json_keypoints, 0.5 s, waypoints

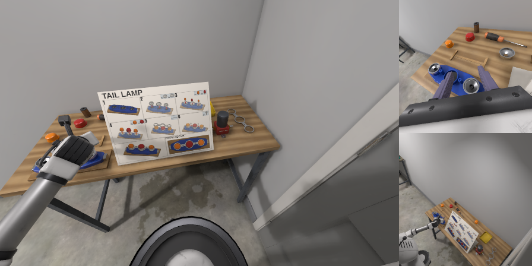R 673 379 125, 67 52 -53, 61 -79 -1, 57. Base. Camera 250 -14 538, 69 -11 -71, -16 -99 0
{"arm": {"points": [592.5, 316.4, 188.7, 649.1, 409.6, 125.7, 696.2, 349.1, 125.1]}, "base": [0.0, 0.0, 0.000]}

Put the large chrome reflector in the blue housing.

{"arm": {"points": [592.3, 317.1, 188.4, 649.1, 410.2, 125.3, 696.1, 349.7, 124.8]}, "base": [3.3, 35.0, 0.001]}
